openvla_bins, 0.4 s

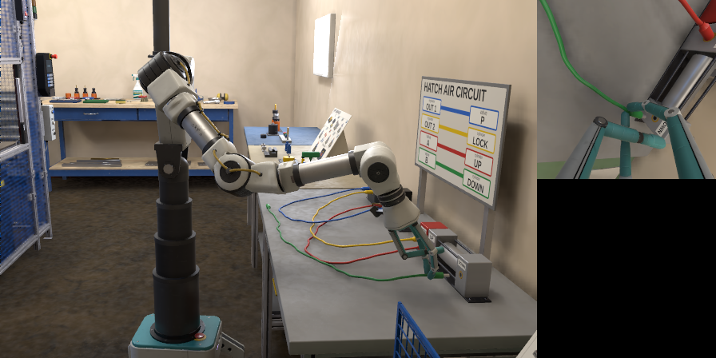R 375 223 1205, 45 86 24, 89 -45 -6, 34, tips 0 53 154, 8 3 200, -7 2 200. Base. Camera 545, 1 -97 -23

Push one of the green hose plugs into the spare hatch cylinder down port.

134 129 129 128 128 128 70 128 128 128 128 128 128 128 128 128 128 128 128
